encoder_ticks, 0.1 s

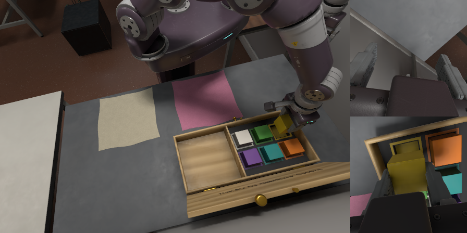R joints -30 48 25 68 11 34 -46, 485 86 900, 4 14 -99, 93 -37 -1, 50. L joints 29 9 32 120 -1 20 -109, 303 327 977, 0 0 -100, -99 -16 0, 94. Torso joints 765. Base. Camera 530 -333 1475, -44 17 -88, 53 84 -10
1704,2593,2331,2817,2168,2430,1519,50,2381,2147,2407,3411,2042,2274,805,94,765,0,0,2048

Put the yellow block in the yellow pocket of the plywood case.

1698,2639,2338,2785,2194,2398,1483,40,2381,2146,2407,3412,2043,2274,804,94,765,0,0,2048
